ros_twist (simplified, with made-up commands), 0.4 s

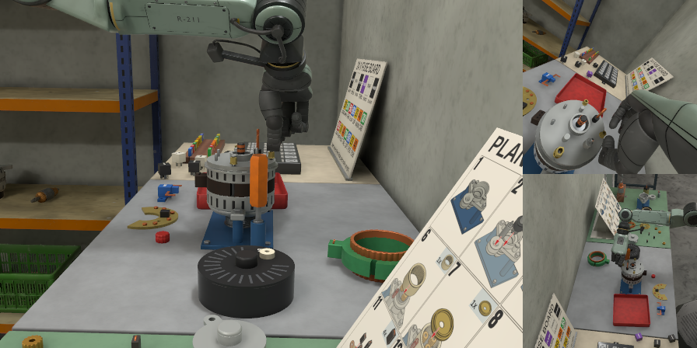R 659 -209 150, 3 4 -100, 62 79 5, 7, tips 23 38 129, 24 75 130, 8 52 90, -13 49 80. Base. Camera 238 -950 323, 45 86 -25, 89 -46 2

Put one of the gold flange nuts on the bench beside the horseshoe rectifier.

twist: {linear: {x: -0.010, y: 0.007, z: -0.032}, angular: {x: 0.00, y: 0.00, z: 0.00}}
gripper: {position: 0.007}
thumb: {thumb_x: 0.000, thumb_y: 0.000, thumb_z: 0.000}
index: {index_x: 0.000, index_y: 0.000, index_z: 0.000}
middle: {middle_x: 0.000, middle_y: 0.000, middle_z: 0.000}
ring: {ring_x: 0.000, ring_y: 0.000, ring_z: 0.000}
cmd_vel: {linear: {x: 0.000, y: 0.000}, angular: {z: 0.000}}
